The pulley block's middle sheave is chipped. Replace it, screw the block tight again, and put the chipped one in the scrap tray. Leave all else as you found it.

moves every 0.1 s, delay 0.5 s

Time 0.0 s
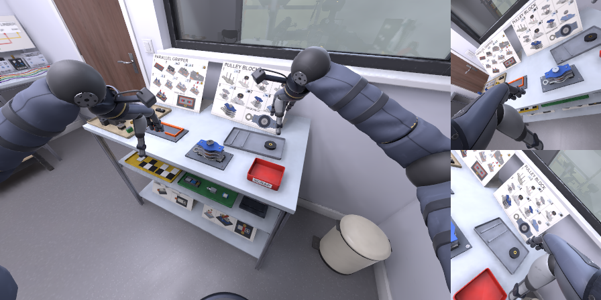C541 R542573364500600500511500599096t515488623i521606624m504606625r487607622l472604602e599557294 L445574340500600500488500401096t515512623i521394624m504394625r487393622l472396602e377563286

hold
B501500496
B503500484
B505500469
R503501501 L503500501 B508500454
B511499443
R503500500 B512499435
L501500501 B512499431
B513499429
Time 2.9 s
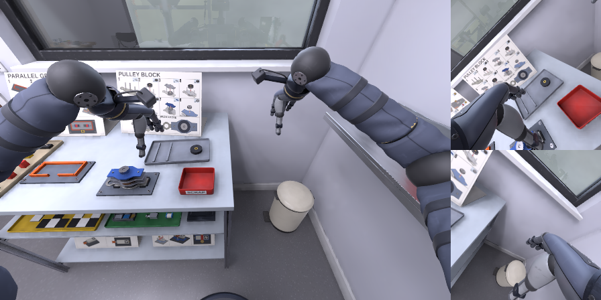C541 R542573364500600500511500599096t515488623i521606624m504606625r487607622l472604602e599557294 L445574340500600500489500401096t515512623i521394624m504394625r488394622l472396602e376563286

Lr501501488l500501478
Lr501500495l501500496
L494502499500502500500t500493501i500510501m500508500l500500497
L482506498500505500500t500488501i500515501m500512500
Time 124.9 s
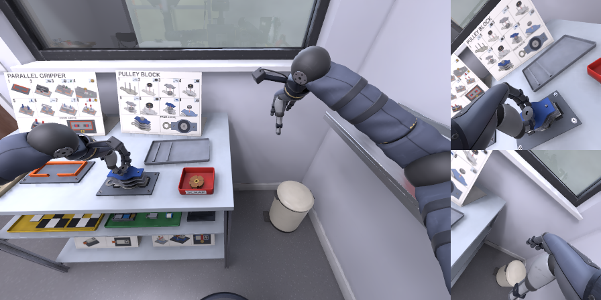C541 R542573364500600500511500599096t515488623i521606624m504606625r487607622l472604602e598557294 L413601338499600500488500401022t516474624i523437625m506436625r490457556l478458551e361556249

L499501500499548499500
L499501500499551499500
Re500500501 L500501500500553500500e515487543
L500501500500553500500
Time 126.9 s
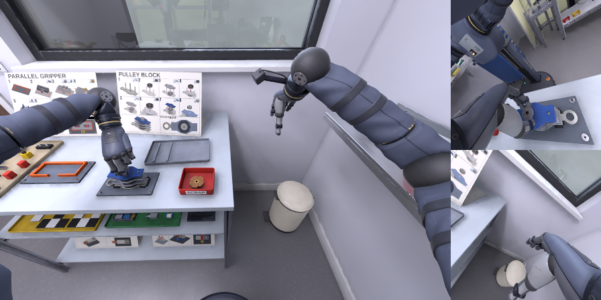C541 R542573364500600500511500599096t515488623i521606624m504606625r487607622l472604602e598558294 L413602337500600500457500590023t515475624i524437625m506436625r490457556l478458551e379550289

L500499500500445500500t500499500
L501499500501445500500i501498500m500498500r500501502l501502504
L501499499501446499500r500502506l500501503
L500499499501447499500t500499500l501502504
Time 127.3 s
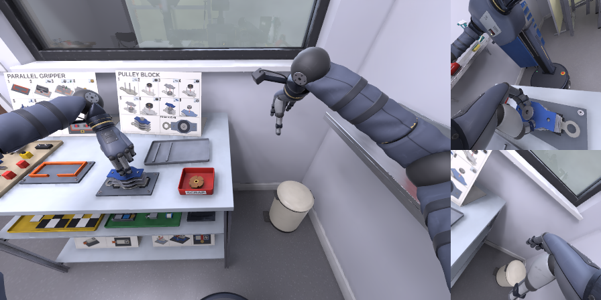C541 R542573364500600500511500599096t515488623i521606624m504606625r487607622l472604602e599557294 L413602337499600500418499557031t515478624i523433625m506433625r490457556l478458551e371551278

L500499499501451500500i500499500r500501503l500501504
L500499500501455500500t500499500r500500502l501501504
L501500500501457500500r500500502l500500504
L501499500501458500500l501500502
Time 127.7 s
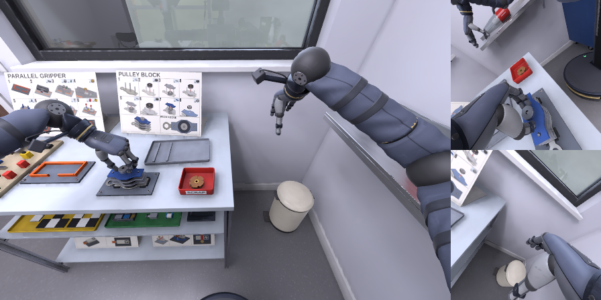C541 R542573364500600500511500599096t515488623i521606624m504606625r487607622l472604602e599557294 L413602338499600500402499478032t515478624i524431625m506431625r490458557l478459553e363554260

L501499500500458499500r500500502l500500502
L500500500500456499500r500500502
L500500500500453500500
L500500501500451501500
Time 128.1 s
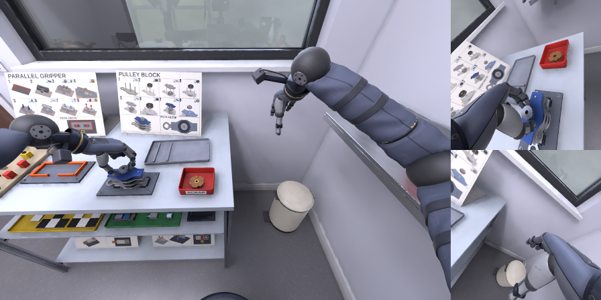C541 R542573364500600500511500599096t515488623i521606624m504606625r487607622l472604602e599557294 L413602338499600500441499419032t515477624i524430625m506430625r490459562l478461557e361556249

L501500501500448501500
L501499501500456501500
L500499500500476501500
hold
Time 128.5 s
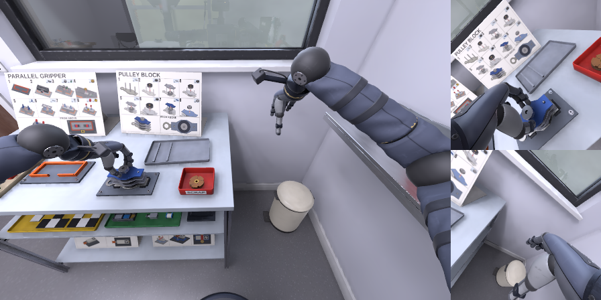C541 R542573364500600500511500599096t515488623i521606624m504606625r487607622l472604602e599557294 L413602337501600500502500400032t515477624i524430625m506430625r490459565l478461560e362556252

hold
hold
hold
L501501500499501500500t500496500i500503500m500504500
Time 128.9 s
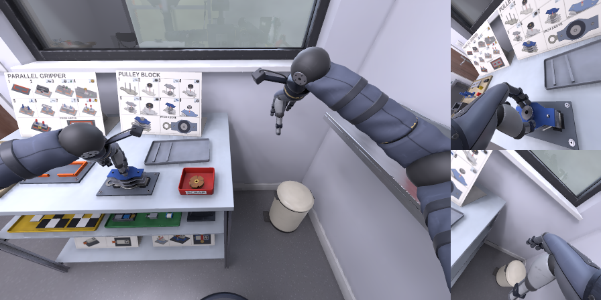C541 R542573364500600500511500599096t515488623i521606624m504606625r487607622l472604602e598557294 L413601338500600501563501422032t515477624i524430625m506430625r490459565l478461560e366555267

Lt500494500i500505500m500505500
L500500500500502500500m500505500
L499500500500502500500t500498500i500505500m500500499
L500500500500503500500t500495499i499502500m500503499l501500499
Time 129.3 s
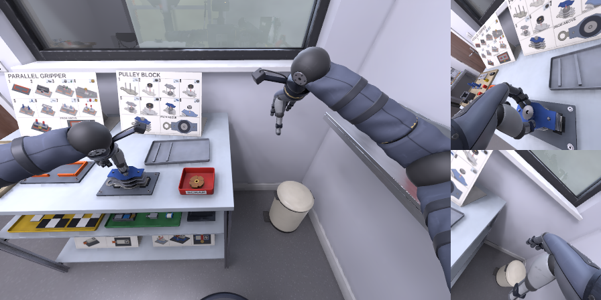C541 R542573364500600500511500599096t515488623i521606624m504606625r487607622l472604602e599557294 L413601338500600501565501424032t515477624i524430625m506430625r490459565l478461560e366555268

L500500500500507500500t501489497i499504499m500505498r500500498l501500497
L500500499500524500500t501486496i499505498m500506498r500500497
L500500499500540499500t500489497i500504498m500504498
L500500499500547499500r500500497l501500497
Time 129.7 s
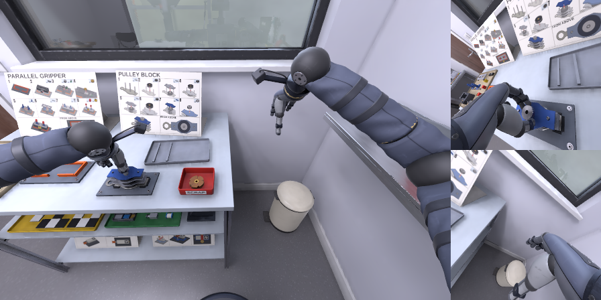C541 R542573364500600500511500599096t515488623i521606624m504606625r487607622l472604602e599557294 L413602338500600500563500422026t515474625i524433626m506433626r490459565l478461560e366555267

L500500500500548500500t499488497i499506499m500506499r500500497
L500499501501546500500t499487496i499507498m500507498
L500499501501543499500r500499497l500500498
L500500500500542499500l500500498
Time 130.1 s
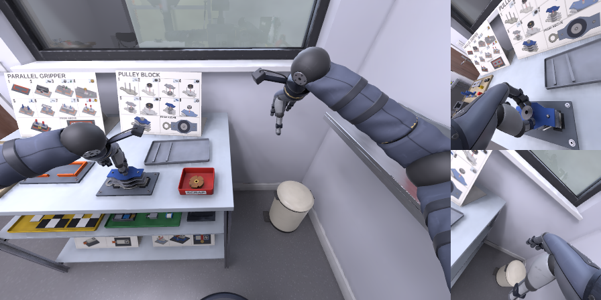C541 R542573364500600500511500599096t515488623i521606624m504606625r487607622l472604602e598557294 L413602337500600500542500409024t516472624i524434625m506434625r490459563l479461557e363555258

L500500500500543499500i499505499r500499497l500499498
L500499501500544499500
L500499501501546500500
L501500500501549500500r500499498l500499499
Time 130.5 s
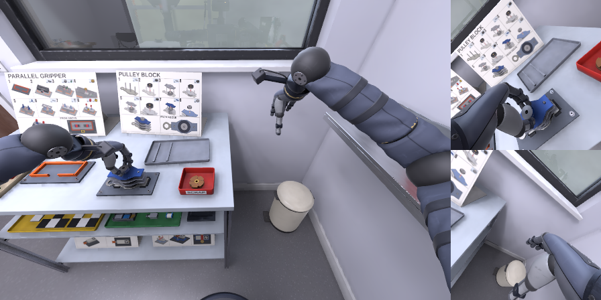C541 R542573364500600500511500599096t515488623i521606624m504606625r487607622l472604602e599557294 L413602338499600500474499404023t516472624i524434625m506434625r490460560l479461555e361556248

Re500500501 L501500500500550500500e510497538
L501500500499551500500
L501500500500551500500
Re500501501 L501500500500550501500e520498543
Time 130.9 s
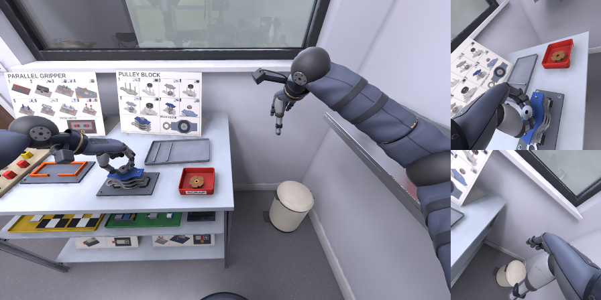C541 R542573364500600500511500599096t515488623i521606624m504606625r487607622l472604602e599557294 L413602338500600500421500439023t516472624i524434625m506434625r490459557l479460552e362556254

L501500500499550501500
L501499500499551501500
L501500499500551501500
L501500499500544502500e520495526
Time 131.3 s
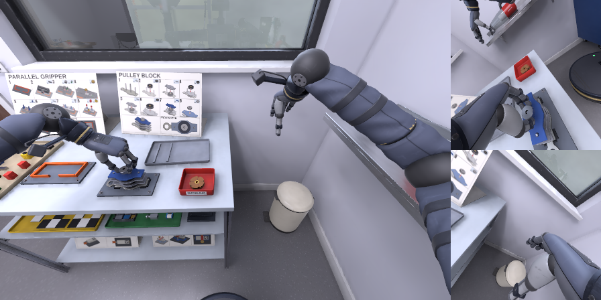C541 R542574364500600500511500599096t515488623i521606624m504606625r487607622l472604602e599558294 L413603338500600501400500509023t516472624i524434625m506434625r490458556l478459551e368557271

L501499499499525502500
hold
L500499499500502501500
Lt497486496i499506498m500505498r499499500l500499499
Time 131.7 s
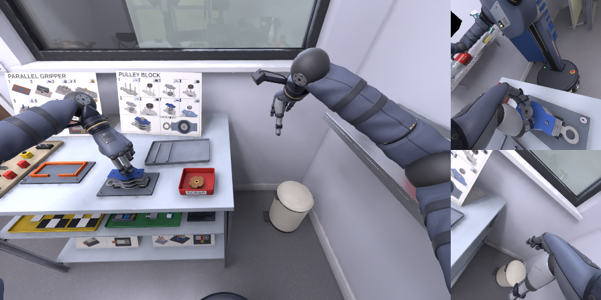C541 R542574364500600500511500599096t515488623i521606624m504606625r487607622l472604602e599557294 L413602338501600501433500575023t516472624i524434625m506434625r490458556l478459551e377556286

hold
hold
L501499499500499500500t498488497i499505499m500505499
L501499499500498500500t500495499i500502500m500502500
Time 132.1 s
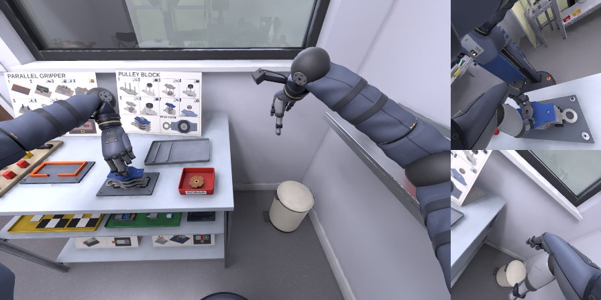C541 R542573364500600500511500599096t515488623i521606624m504606625r487607622l472604602e599557294 L413602338501600500460500591023t516472624i524434625m506434625r490458556l478459551e379554290

L501499499500493501500t501500500i500499500m500499500
L501500499500485501500t500502500i500498500m500498500
L500500500500469500500t500502500i500497500m500497500
L500500500500454500500m500498500
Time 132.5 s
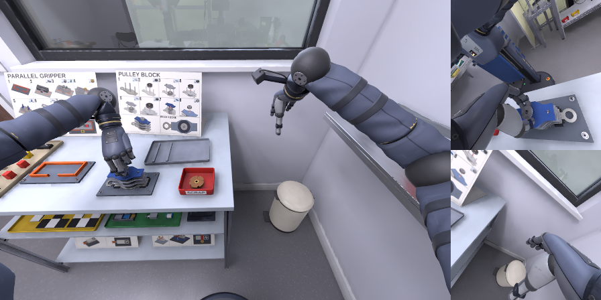C541 R542573364500600500511500599096t515488623i521606624m504606625r487607622l472604602e599557294 L413602338500600500460500592023t515472624i524434625m506434625r489457556l478458551e379554290

L499500499500446500500i500499500
L499500499500445500500t500501500m500499500r500501502l501502502
L499499499501445499500
L500499499501445500500i500499500l500501503
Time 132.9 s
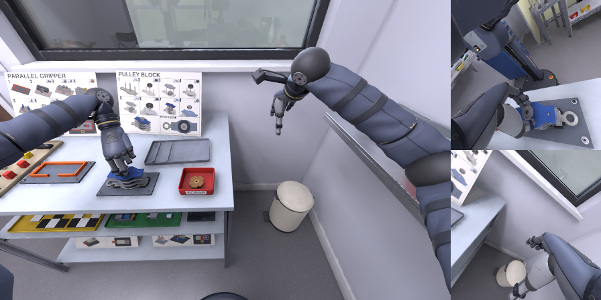C541 R542573364500600500511500599096t515488623i521606624m504606625r487607622l472604602e598557294 L413602338500600500444500583027t515475624i524433625m506433625r489457556l478458551e376555286

L500499499501445500500r501503504l500501502
L500500500501447499500r500502506l500501505
L500500500501451499500
L500500500501455500500l501500504
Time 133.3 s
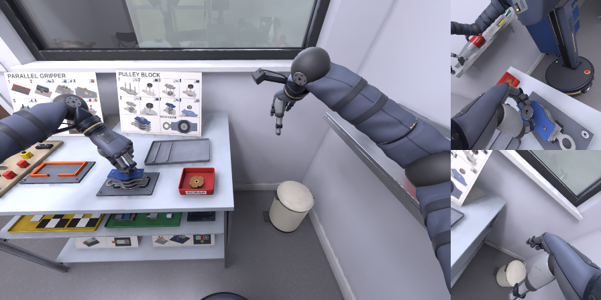C541 R542573364500600500511500599096t515488623i521606624m504606625r487607622l472604602e599557294 L413602338499600499402499519030t515476624i524431625m506431625r490458557l478459552e367556269

L501499500501457500500r500500502
L501499500500458500500r500500502l501500502
L500500500500458500500
L500500500501456500500
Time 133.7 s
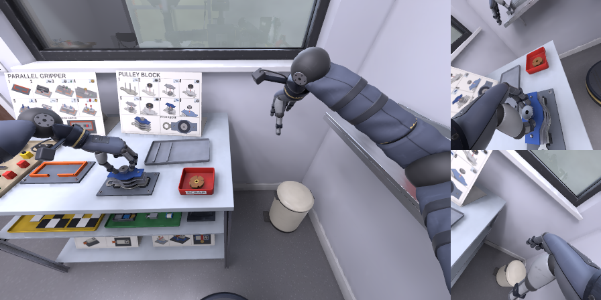C541 R542573364500600500511500599096t515488623i521606624m504606625r487607622l472604602e599557294 L413602338500600499418499443031t515476624i524430625m506430625r490460562l478461556e362556252

L501500500500454500500
L501500500500451500500
L500500501500447500500
L500500501500456501500
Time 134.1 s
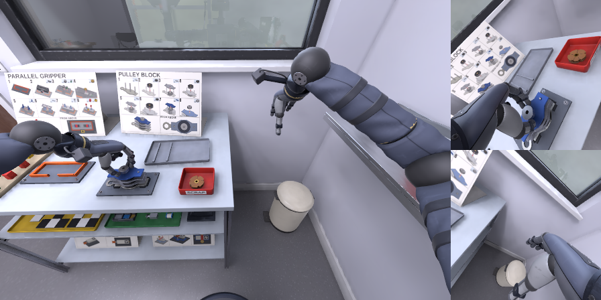C541 R542573364500600500511500599096t515488623i521606624m504606625r487607622l472604602e598557294 L413602338500600499469499405031t515476624i524430625m506430625r490460565l479461559e361556249

L500500500500477501500
L500500499499493501500
hold
hold
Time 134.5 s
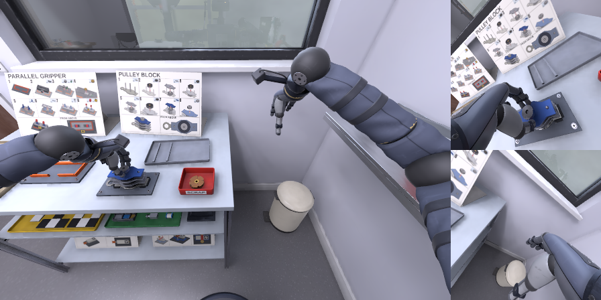C541 R542573364500600500511500599096t515488623i521606624m504606625r487607622l472604602e599557294 L413602338501600500538500408031t515476624i524430625m506430625r490460566l479461559e364557261

Lt500495500i500505500m500505500
L501500500500501500500
L500500500500502500500m500505500
L500500500500502500500t500501500m500501500
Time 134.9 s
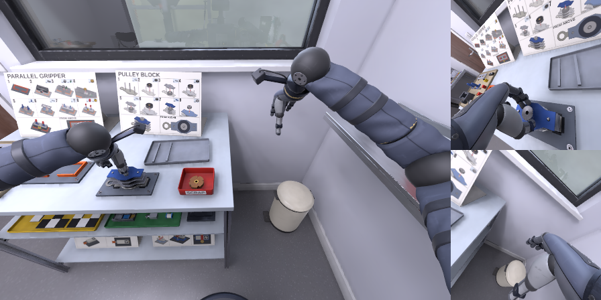C541 R542573364500600500511500599096t515488623i521606624m504606625r487607622l472604602e598557294 L413602338500600501565501424031t515476624i524430625m506430625r490460566l479461559e366558268

L500500500500503500500t500494499i499502500m500503499
L500500499500508500500t501488497i499505499m500505498r500499498l500500498
L500500499499524500500t501484496i499506498m500507497r500500497
L500500499499540499500i499507498l501500497
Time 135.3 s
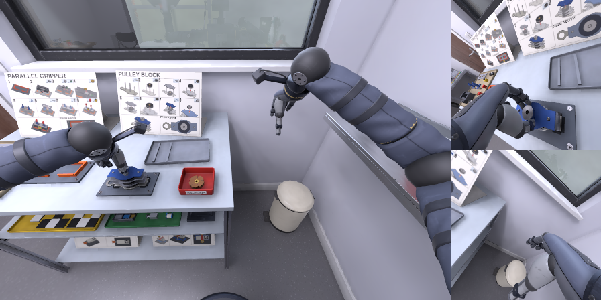C541 R542573364500600500511500599096t515488623i521606624m504606625r487607622l472604602e598557294 L413602338500600500564501423025t515474625i524434625m506433626r490460566l479461559e366558267

L500500499500547499500t500485496i499507498m500508497r500500497
L500500499501548499500r500500497l501499497
L500500500501545499500i499508498
L500500500501543500500r500500497l500500498
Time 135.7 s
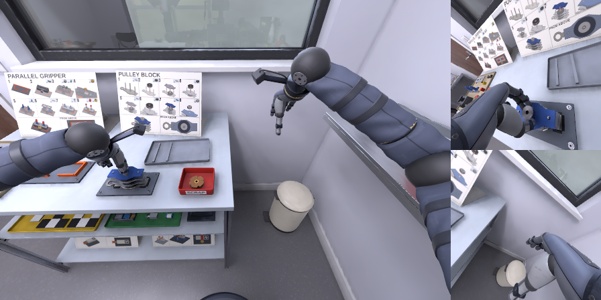C541 R542573364500600500511500599096t515488623i521606624m504606625r487607622l472604602e598557294 L413602337500600500555500417024t516473624i524434626m506434626r490460565l479461559e364557262

L500500500500542500500l500500498
L500500500500541499500
L500500500500542499500r500499498l500499498
L500500500500546500500
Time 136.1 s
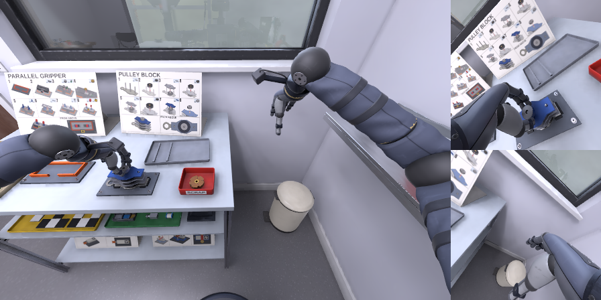C541 R542573364500600500511500599096t515488623i521606624m504606625r487607622l472604602e599557294 L413602337500600499490499401023t515472624i524434625m506434625r490460561l479460555e361555249

L500500500500549500500
L500500500500550500500r500499499l500499499e509504537
L500500500500550500500
L501499500500550500500
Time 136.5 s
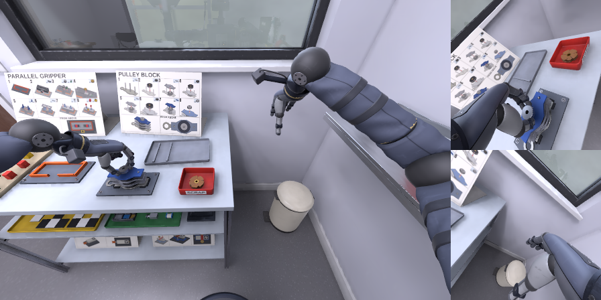C541 R542573364500600500511500599096t515488623i521606624m504606625r487607622l472604602e599557294 L413602337500600500434500425023t515472624i524435625m506434625r490460559l479460553e361556251

L501499499500550500500r500499499e518502541
L500500499500550500500
L500499500500548501500
L501499500500543501500
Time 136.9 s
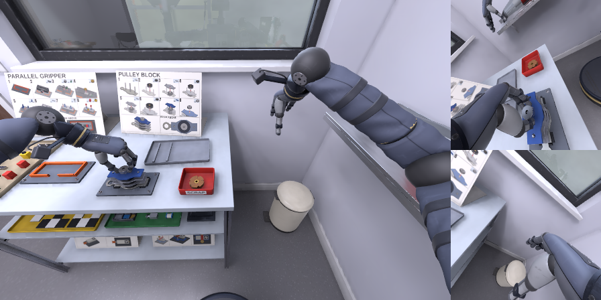C541 R542574364500600500511500599096t515488623i521606624m504606625r487607622l472604602e599557294 L413603337500600500401500488023t515472624i524435625m506434625r490459557l478459552e366558266

L501499499500537501500e516495523
L500499499500530501500e511486516
L500499499500517501500
hold
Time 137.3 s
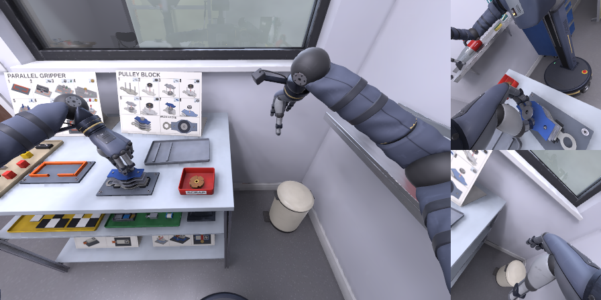C541 R542573364500600500511500599096t515488623i521606624m504606625r487607622l472604602e599557294 L413602337501600500419501559023t515472624i524435625m506434625r490458556l478459551e374559283

L500499499500501500500
hold
hold
L500499500500499500500t501490498i499504499m500505499
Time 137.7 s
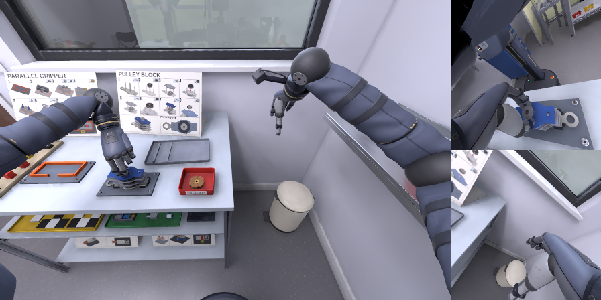C541 R542574364500600500511500599096t515488623i521606624m504606625r487607622l472604602e599557294 L413602337500600500458500591023t515473624i524435625m506435625r490458556l478459551e379556290

L500499500500498500500t500498500i500501500m500501500
L500499499500493500500t500501500i500499500m500499500
L500500499501485500500t500502500i500498500m500498500
L500500500501469500500t500503500i500496500m500497500e486498483
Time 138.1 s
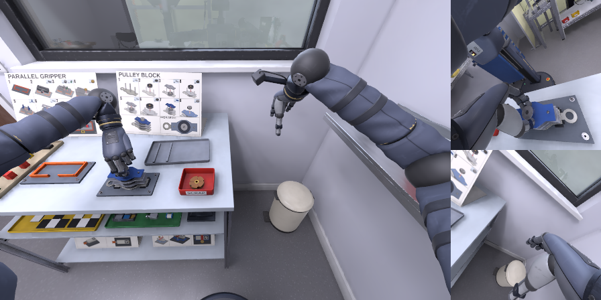C541 R542574364500600500511500599096t515488623i521606624m504606625r487607622l472604602e599557294 L413602337500600500460500592023t515473624i524435625m506435625r490458556l478459551e380556290

L500500500500454500500m500497500
L499500499500446500500
L499500499500445500500i500499500r500502503l500501503
L500499500500445499500r500502506
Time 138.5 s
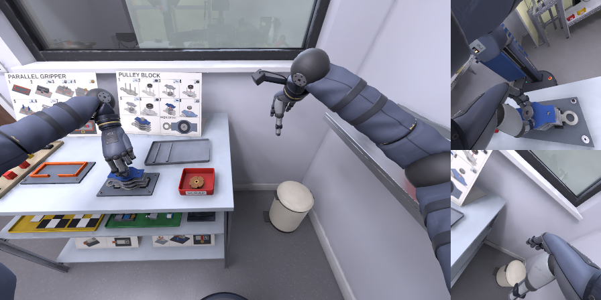C541 R542574364500600500511500599096t515488623i521606624m504606625r487607622l472604602e599557294 L413602337500600500449500586026t515475625i524434625m506433626r490458556l478459551e378557288

L501499500501445499500i499499500r500500505l501503504
L500500499501445500500r500500503l501501504
L500499499501447500500r500500502l501501504
L500499500501451499500r500500502
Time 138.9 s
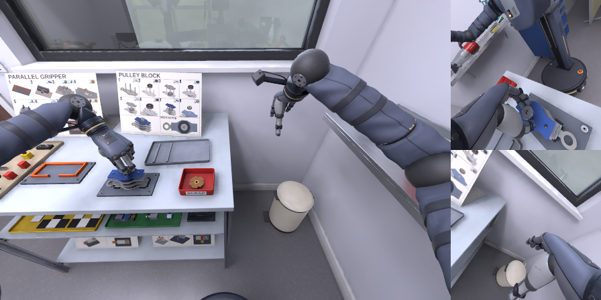C541 R542574364500600500511500599096t515488623i521606624m504606625r487607622l472604602e599558294 L413603337499600500404499529031t514477625i524431626m506430626r490458557l478459552e369557274

L501500500501455499500r500500502e496501475
L501500500501458500500r500500502l500500502
L501499500501458500500r500500502
L501499500500458500500
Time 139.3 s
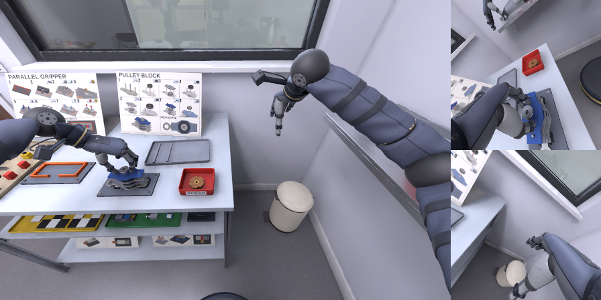C541 R542574364500600500511500599096t515488623i521606624m504606625r487607622l472604602e599558294 L413603338499600499413499450032t514477625i524430626m506430626r490459562l479461557e362556255

L500500500500456500500r500500501
L500500500500453500500
L501500501500451500500
L501500501500448500500
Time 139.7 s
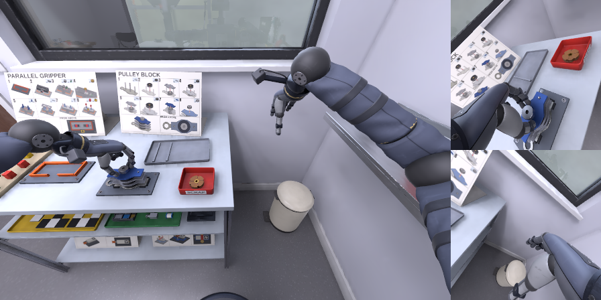C541 R542573364500600500511500599096t515488623i521606624m504606625r487607622l472604602e599557294 L413602337500600500462500408032t514477625i523430626m506430626r490459565l479461559e361555248

L500500500500456501500
L500500500499476501500
hold
hold
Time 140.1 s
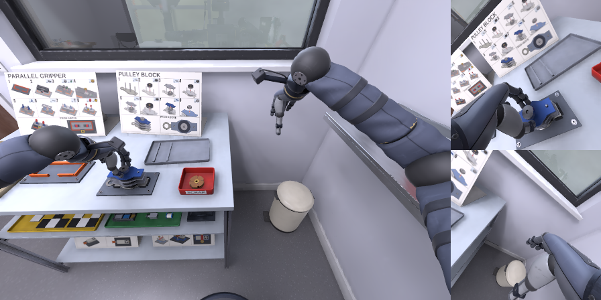C541 R542573364500600500511500599096t515488623i521606624m504606625r487607622l472604602e599557294 L413602338501600500529500404032t514477625i523430626m506430626r490459566l479461560e362556256

hold
hold
L500500500500501500500t501495500i500504500m500504500
L500500500t501493500i500506500m500506500
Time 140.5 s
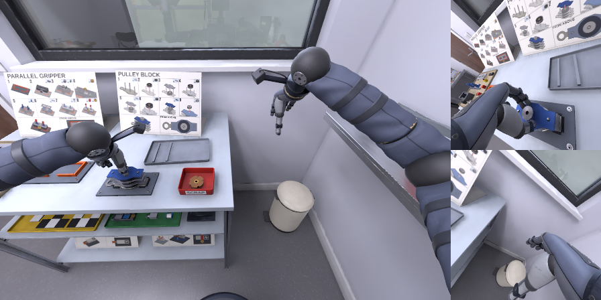C541 R542573364500600500511500599096t515488623i521606624m504606625r487607622l472604602e598557294 L413602337500600500565500424032t514477625i523430626m506430626r490459566l479461560e366558267

L500500500500502500500
Lt500499500i500506500
L500500500500503500500t500493498i500503499m500503498l500500499
L500500500500507500500t501487496i499505498m500505497r500500498l500500498
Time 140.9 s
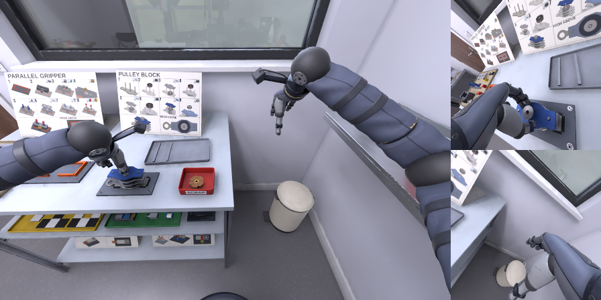C541 R542573364500600500511500599096t515488623i521606624m504606625r487607622l472604602e598557294 L413602337500600500564500424031t515476625i523430626m506431626r490459566l479461560e366558267

L501501499500524500500t501484496i499505498m500506498r500500497l501500497
L501500499500540500500
L500500499500547500500t501487496m500506498r500500497l501499497
L500500500500548499500t500486496i499508498m500508497r500500497
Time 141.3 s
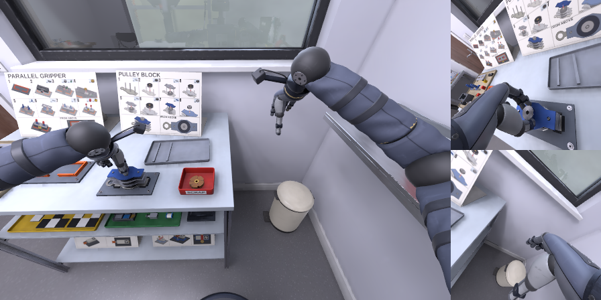C541 R542573364500600500511500599096t515488623i521606624m504606625r487607622l472604602e599557294 L413602338500600500562500422025t515475625i524435626m506435626r490459566l479461560e366558267

L500500500500545499500l500500498
L500500500501543499500r499500497l500500498
L500500500501542499500i499507498l500500498
L500500500500541500500
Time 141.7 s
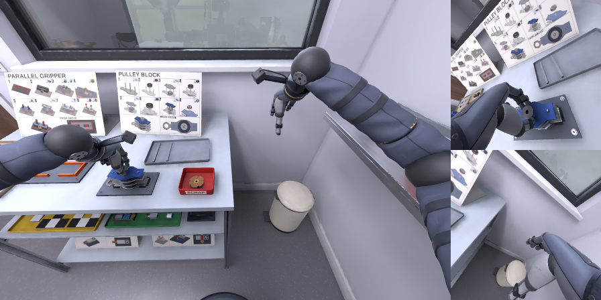C541 R542573364500600500511500599096t515488623i521606624m504606625r487607622l472604602e599557294 L413602338499600499516500401023t516472624i524434626m506434626r491459563l479461557e362556254

L500500500500542500500r500499498l500499498
L501500500500546500500
L501500500500549500500
L501500500500550500500r500499498l500499499e509506538
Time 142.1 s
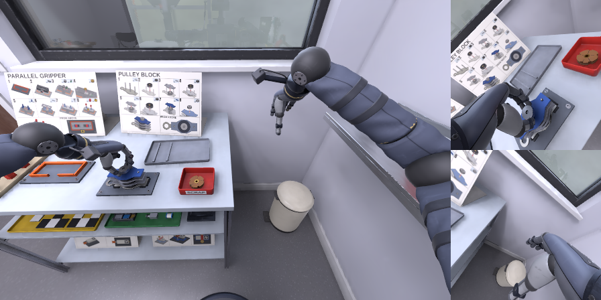C541 R542573364500600500511500599096t515488623i521606624m504606625r487607622l472604602e599557294 L413602337500600500452500412023t516472624i524434625m506435625r490460559l479460554e361555248

L501500500500550500500
L501500500500550500500
L501500499500550500500e519503543
L501500499500550501500
